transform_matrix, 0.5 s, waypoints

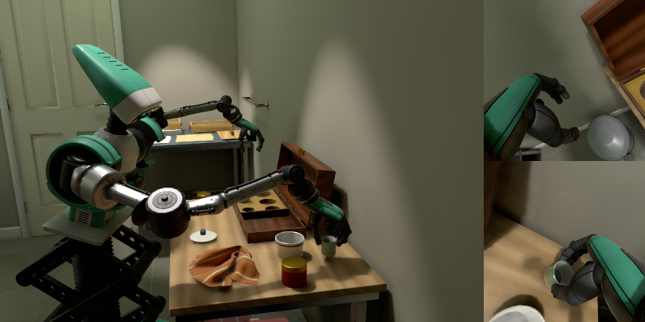R 748 -162 56, 0 0 -100, 100 10 0, 37, tips 16 21 124, 24 72 125, 6 73 125, -10 41 62, -21 40 56. L 478 476 172, 0 0 -100, -94 -34 0, 51, tips 15 -14 125, 24 -80 126, 6 -80 126, -10 -41 66, -22 -39 59. Base. Camera 642 -1217 547, -12 96 -24, 99 11 -3
right matrix: -0.096 0.995 0.001 0.748 0.995 0.096 -0.001 -0.162 -0.001 0.001 -1.000 0.056; gripper: 0.037; thumb: 0.016 0.021 0.124; index: 0.024 0.072 0.125; middle: 0.006 0.073 0.125; ring: -0.010 0.041 0.062; little: -0.021 0.040 0.056
left matrix: 0.343 -0.939 0.005 0.478 -0.939 -0.343 -0.004 0.476 0.005 -0.003 -1.000 0.172; gripper: 0.051; thumb: 0.015 -0.014 0.125; index: 0.024 -0.080 0.126; middle: 0.006 -0.080 0.126; ring: -0.010 -0.041 0.066; little: -0.022 -0.039 0.059
base: 0.000 0.000 0.000

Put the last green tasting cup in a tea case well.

right matrix: -0.213 0.977 -0.001 0.716 0.977 0.213 0.005 -0.153 0.005 0.000 -1.000 0.120; gripper: 0.022; thumb: 0.016 0.034 0.121; index: 0.023 0.065 0.124; middle: 0.006 0.064 0.123; ring: -0.010 0.041 0.057; little: -0.021 0.041 0.052
left matrix: 0.343 -0.939 0.005 0.477 -0.939 -0.343 -0.004 0.476 0.005 -0.004 -1.000 0.172; thumb: 0.015 -0.013 0.125; index: 0.024 -0.081 0.126; ring: -0.010 -0.041 0.065; little: -0.021 -0.039 0.058
